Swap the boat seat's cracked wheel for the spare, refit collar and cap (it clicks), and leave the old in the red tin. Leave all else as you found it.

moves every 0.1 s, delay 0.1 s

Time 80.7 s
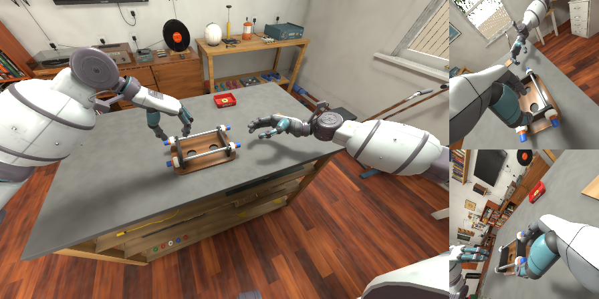C549 R533601362408512463468533589059t522518653i534598654m509598654e661569269 L456590345500600500406500465050t521477653i530407655m506407654e360583266

hold
R500500500
hold
hold
hold
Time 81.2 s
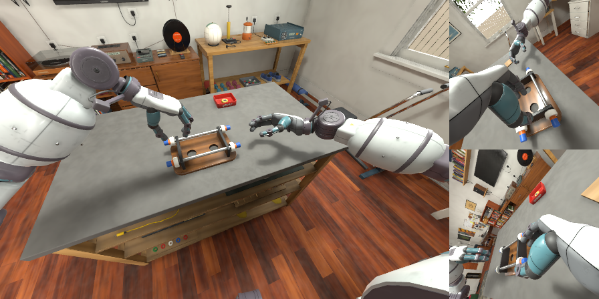C549 R533600362408512462468533589059t522518653i534598654m509598654e661569269 L456590345500600500406499465050t521477653i530407655m506407654e360583266

hold
hold
hold
hold
hold
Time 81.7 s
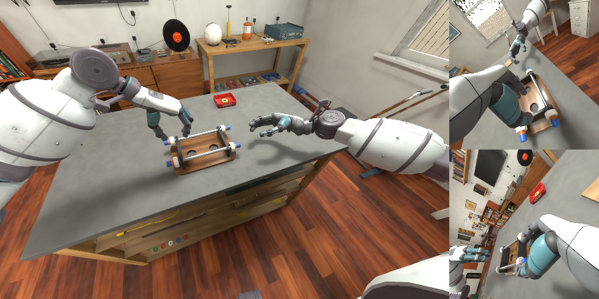C549 R533600362408512462468533589059t522518653i534598654m509598654e661569269 L456590345500600500406499465050t521477653i530407655m506407654e360583266

done
